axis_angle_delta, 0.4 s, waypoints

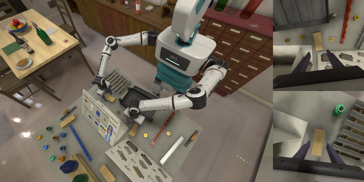R 528 -360 44, 0 0 -100, -98 -21 0, 72. L 589 23 154, 20 3 -98, -14 99 0, 72. Base. Camera 697 203 986, -35 -37 -86, -66 75 -5

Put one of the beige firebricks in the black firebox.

right position: -0.1 1.4 -1.6; rotation: -0.97 -0.07 -0.22 0.5
left position: 0.2 0.1 -4.4; rotation: -0.05 -0.70 0.71 0.7
